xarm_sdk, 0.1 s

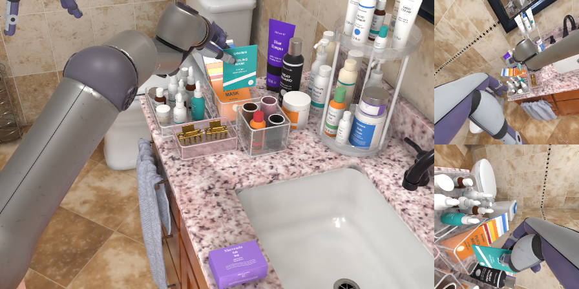R 808 -83 177, 64 -41 -65, 54 84 0, 0, tips 17 43 137, 23 59 138, 6 59 137, -11 28 71. L 455 89 347, 0 0 -100, -98 18 0, 106, tips 17 12 136, 28 -115 137, 6 -116 138, -18 -116 134. Camera -32 -648 722, 64 45 -62, 59 -81 2
right.set_servo_cartesian([807.7, -83.3, 176.7, 180.0, 49.5, 147.2])
right.set_gripper_position(0)
right.move_thumb(16.9, 43.0, 136.7)
right.move_index(23.0, 58.6, 138.0)
right.move_middle(5.5, 59.2, 137.5)
right.move_ring(-11.0, 28.0, 70.6)
left.set_servo_cartesian([455.0, 89.0, 346.7, -179.9, -0.1, -100.2])
left.set_gripper_position(850)
left.move_thumb(16.5, 12.1, 135.8)
left.move_index(28.4, -114.9, 137.3)
left.move_middle(5.5, -115.6, 137.8)
left.move_ring(-17.6, -116.1, 133.8)

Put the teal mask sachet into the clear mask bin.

right.set_servo_cartesian([806.0, -86.0, 156.6, 182.3, 49.0, 149.0])
right.move_thumb(17.9, 55.0, 132.7)
right.move_index(22.1, 51.9, 135.7)
right.move_middle(5.5, 55.9, 135.6)
right.move_ring(-10.9, 28.1, 70.3)
left.set_servo_cartesian([455.1, 88.9, 346.8, -179.9, -0.1, -100.1])
